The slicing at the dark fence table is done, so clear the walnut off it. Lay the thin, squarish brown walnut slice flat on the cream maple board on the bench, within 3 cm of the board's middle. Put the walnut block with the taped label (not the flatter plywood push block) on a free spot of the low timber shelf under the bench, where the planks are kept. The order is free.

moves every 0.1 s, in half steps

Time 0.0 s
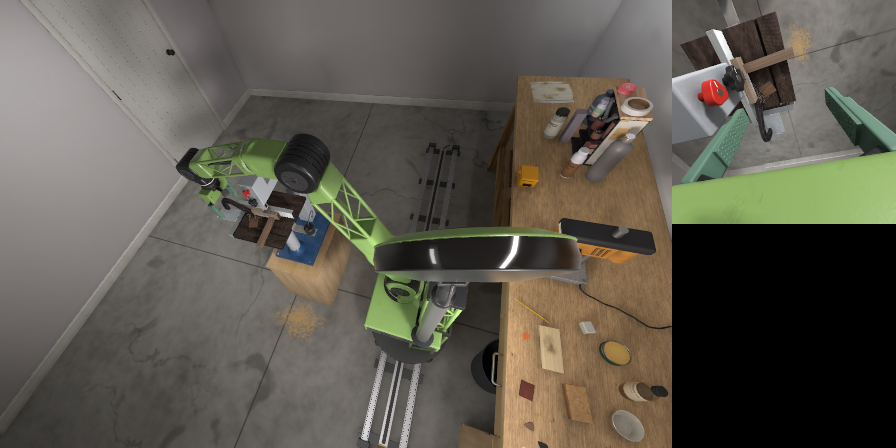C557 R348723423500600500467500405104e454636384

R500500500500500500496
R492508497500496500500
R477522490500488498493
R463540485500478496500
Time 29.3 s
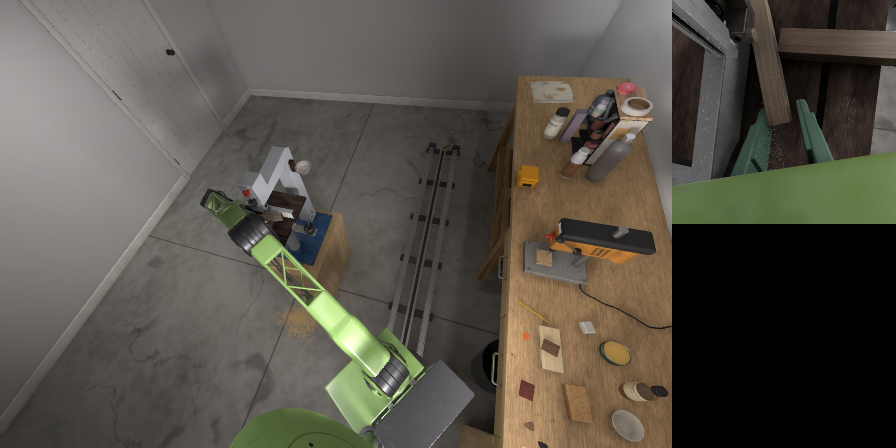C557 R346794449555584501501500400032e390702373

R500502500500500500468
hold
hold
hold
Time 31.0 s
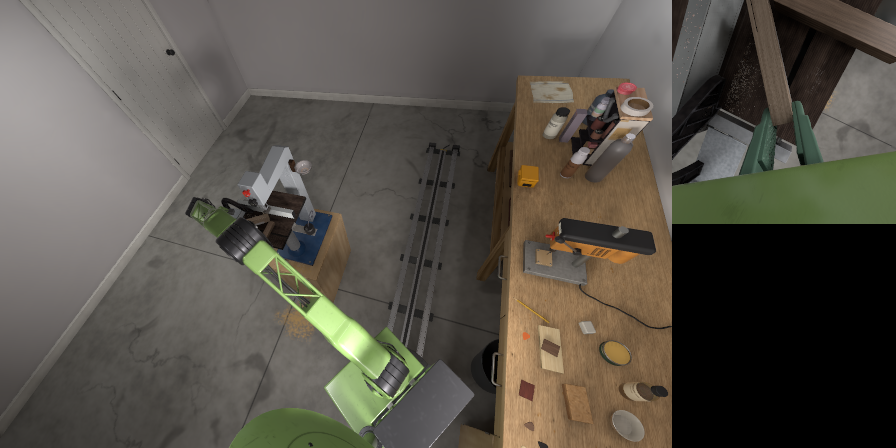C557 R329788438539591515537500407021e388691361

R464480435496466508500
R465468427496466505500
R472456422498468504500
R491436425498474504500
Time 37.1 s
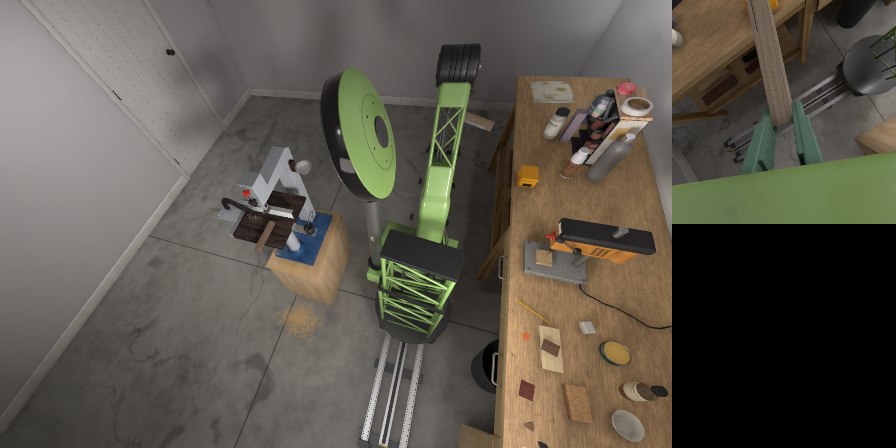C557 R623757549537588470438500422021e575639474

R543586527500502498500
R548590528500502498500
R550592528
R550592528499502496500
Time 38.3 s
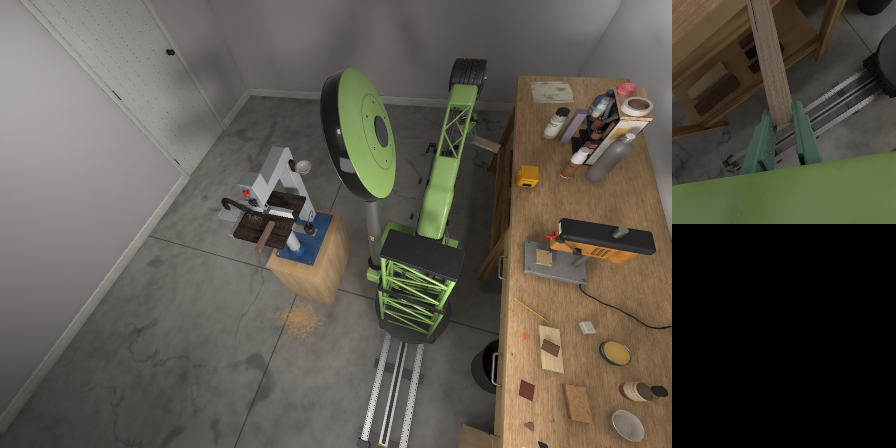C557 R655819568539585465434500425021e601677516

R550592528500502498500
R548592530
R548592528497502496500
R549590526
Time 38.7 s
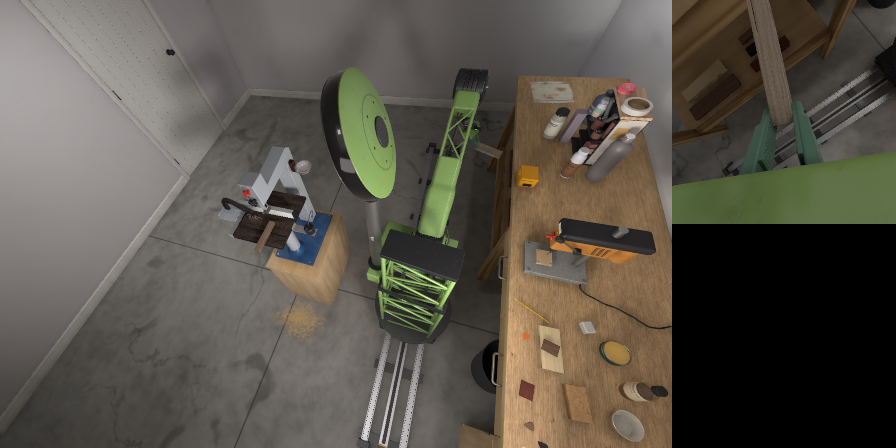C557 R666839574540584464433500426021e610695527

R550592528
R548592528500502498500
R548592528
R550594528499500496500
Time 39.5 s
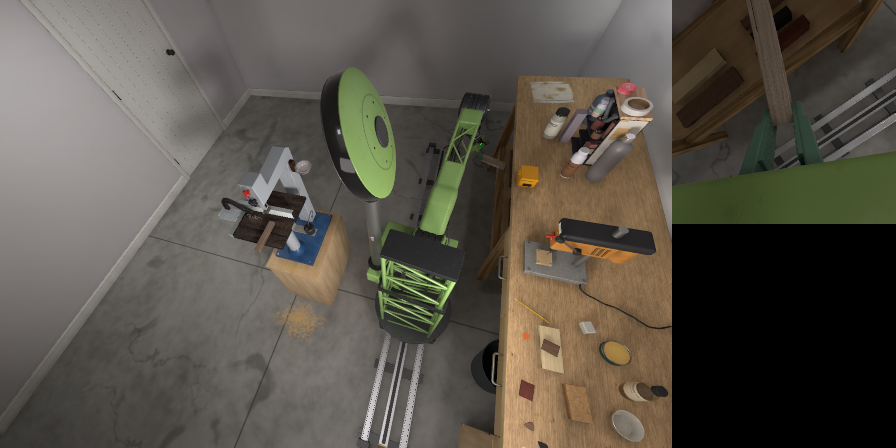C557 R688879585542583463433500425021e627735542

R559592512500492498500
R561590510500492498500
R562590505500490498500
R565588501502486500500
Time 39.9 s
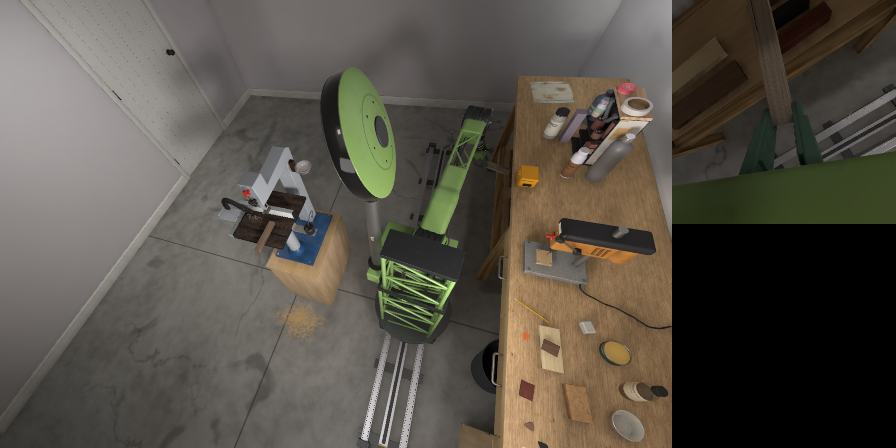C557 R701899587544583465438499421021e636756544

R564588497502484500500
R566586494500484500500
R568586492500482500500
R569584490502482500500
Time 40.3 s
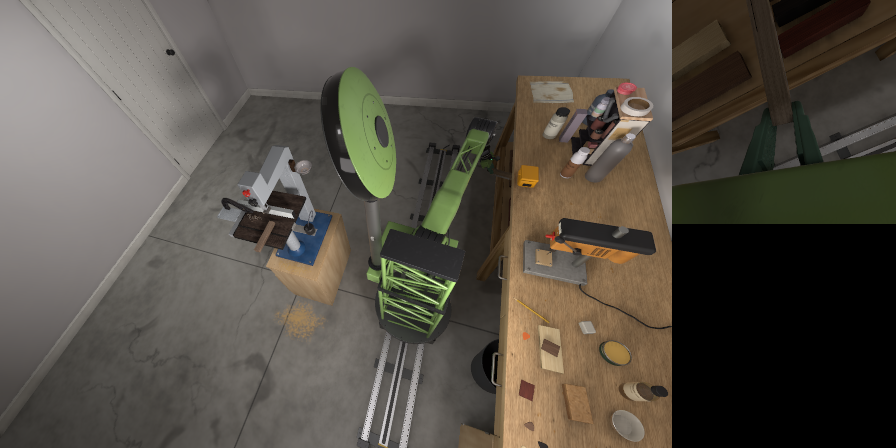C557 R715918585547583471449499414021e645774542

R569582490502480500500
R569584490502480500500
R569582488502482500500
R569582486502482500500
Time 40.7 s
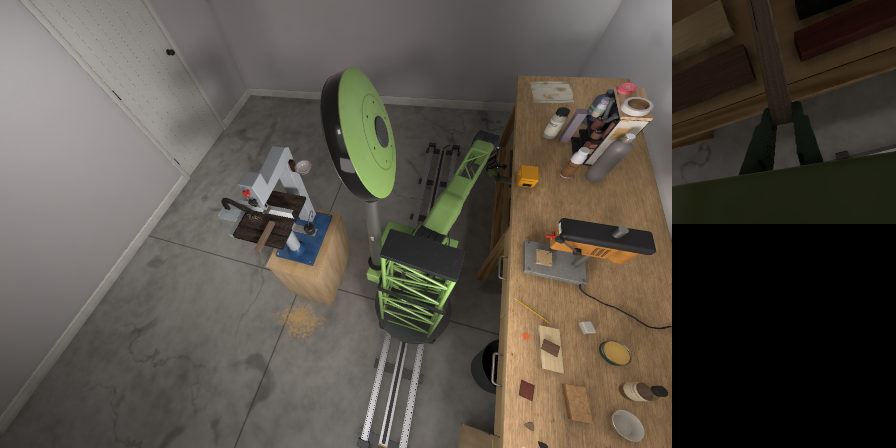C557 R730936583550584478460500408021e654792537

R571580486502484500500
R574578483502488500500
R575574479500492498500
R573570477500496498500
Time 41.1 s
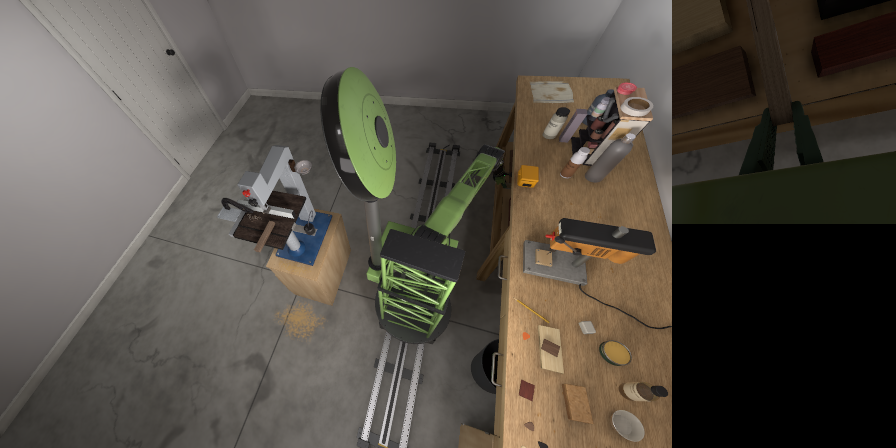C557 R745953579551584482467499406021e662813530

R564564481
R550554485
R531542491
R517530495
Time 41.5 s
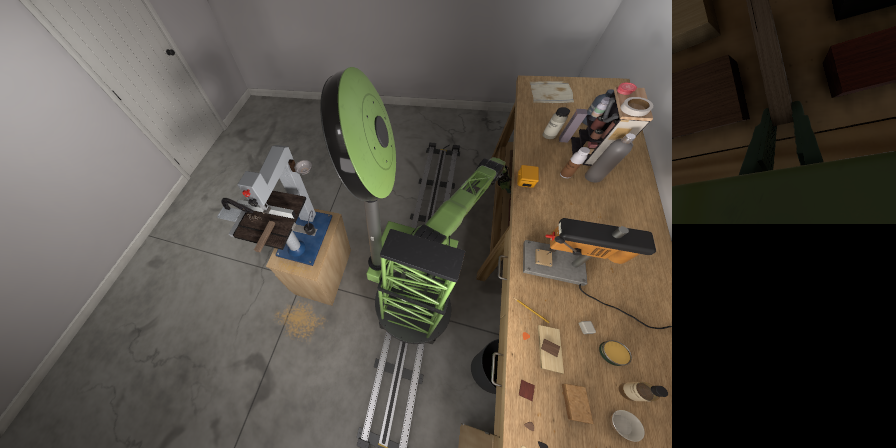C557 R754964576551584482467500405021e665832522

R506516499
hold
hold
hold
R500502500500500500517
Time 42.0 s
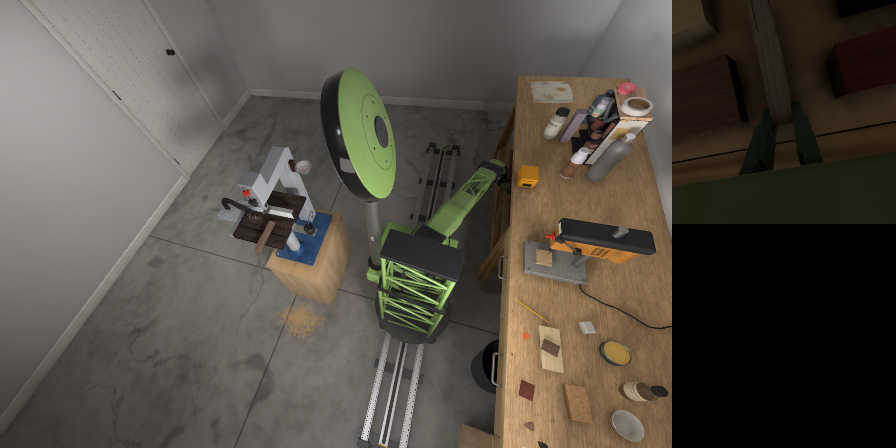C557 R755965576552584482467500405021e665835522

hold
hold
hold
hold
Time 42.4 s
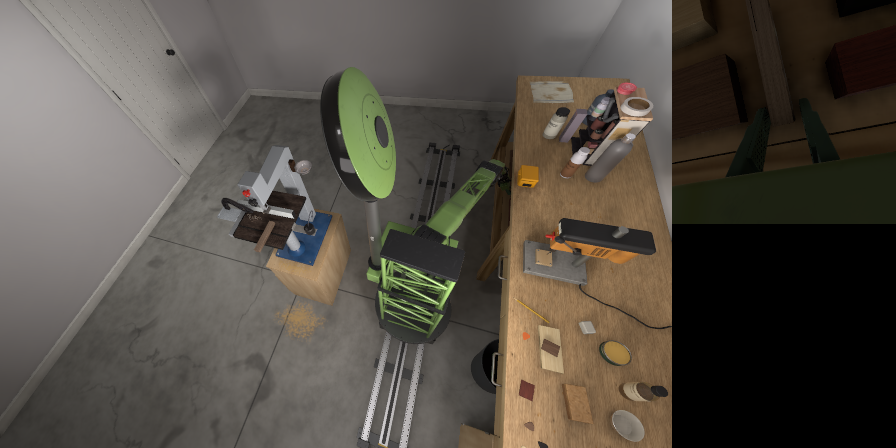C557 R755965576552584482467500405038e665836521

hold
R494492503500500500504
R483480507
R468466514500500500507
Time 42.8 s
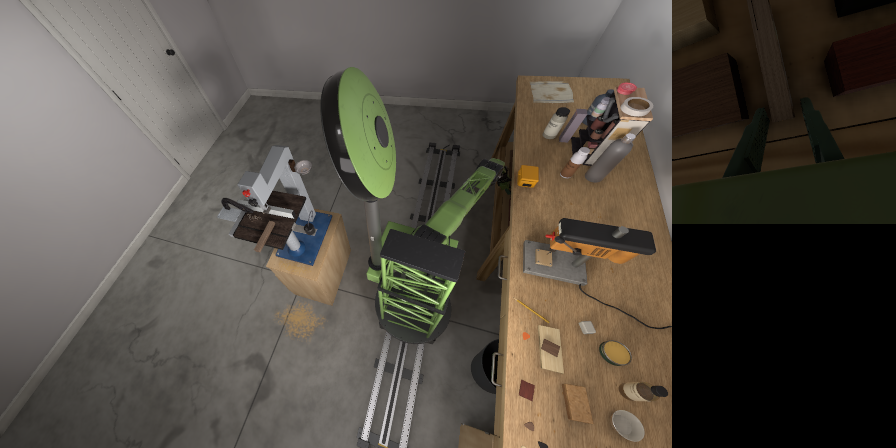C557 R753963576552584482468500405042e665832523

R456458518
R446450528500500500510
R438446537
R434448540500500500510
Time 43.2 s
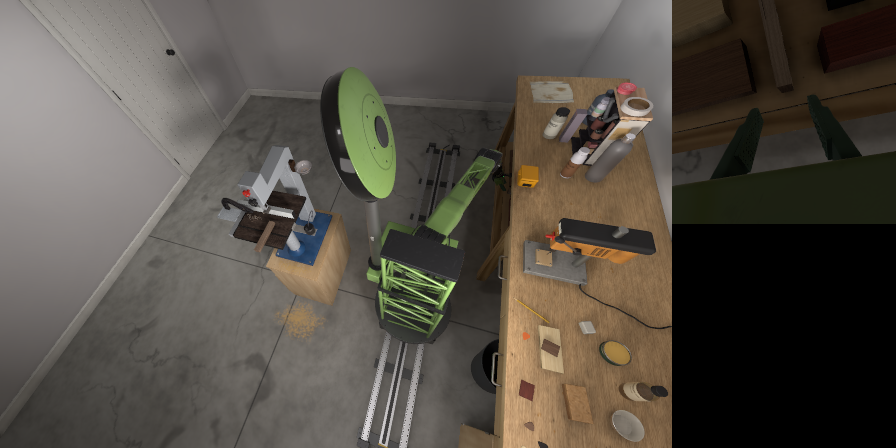C557 R742953582552584483468501405059e660816531

R441452537
R453462531498502502504
R465474520
R478484512
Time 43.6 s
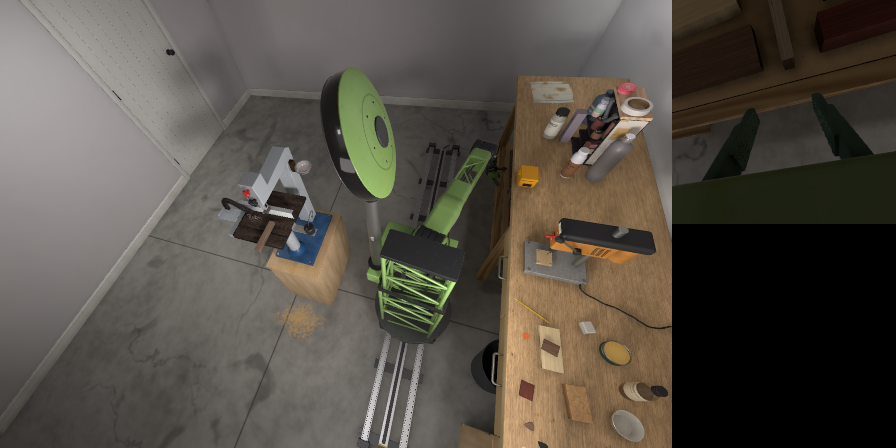C557 R732945589552584482467500405070e654806536

R491494506500500500500
hold
hold
hold
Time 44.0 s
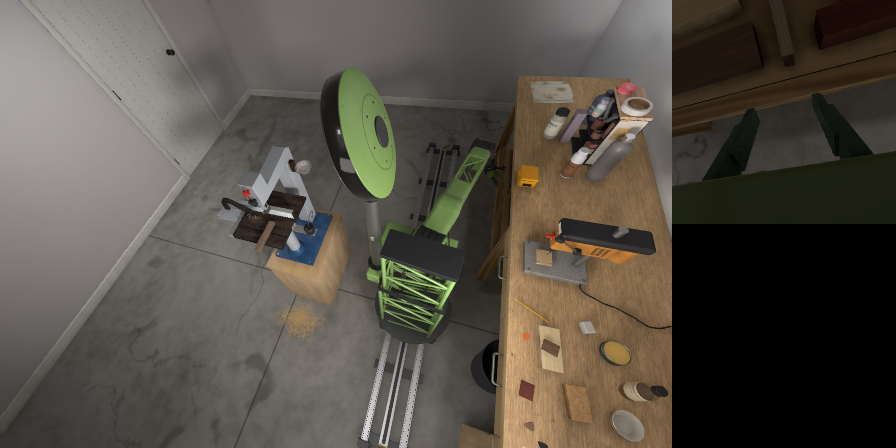C557 R730944589552584482467500405070e653805537

hold
hold
hold
hold
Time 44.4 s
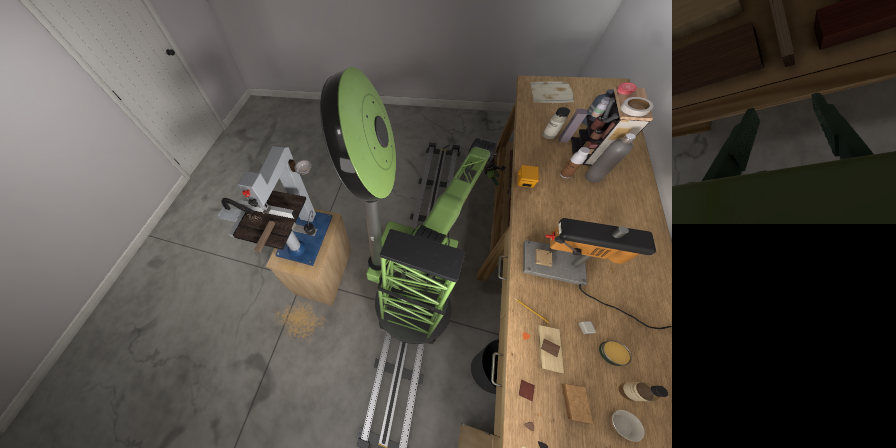C557 R730944589552584482467500405070e653805537

hold
hold
hold
hold
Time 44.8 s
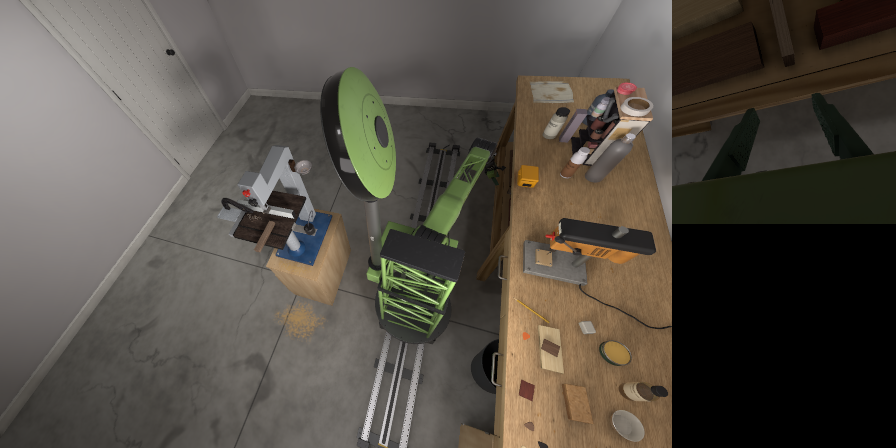C557 R730944589552584482467500405070e653805537

done
